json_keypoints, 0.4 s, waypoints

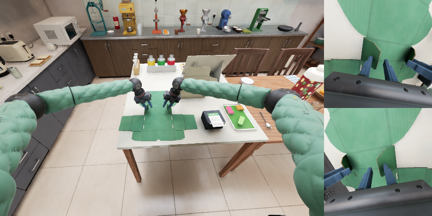R 838 -64 63, 0 36 -93, -1 -93 -36, 32. L 838 70 61, -1 -34 -94, 0 -94 34, 32. Base. Head -2 45. Camera 148 -3 745, 70 -3 -71, -4 -100 0
{"right": {"points": [837.3, -106.5, 174.7, 837.7, -39.6, 71.7, 837.3, -88.0, 53.3]}, "left": {"points": [838.7, 111.8, 173.3, 837.5, 45.9, 69.6, 837.8, 94.9, 51.6]}, "base": [0.0, 0.0, 0.000], "head": [-0.037, 0.782]}

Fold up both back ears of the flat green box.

{"right": {"points": [837.4, -93.7, 141.2, 837.8, -24.2, 40.0, 837.4, -72.0, 20.4]}, "left": {"points": [838.1, 98.6, 139.3, 837.6, 30.1, 37.5, 838.0, 78.4, 18.2]}, "base": [-0.2, 0.1, 0.001], "head": [-0.040, 0.781]}
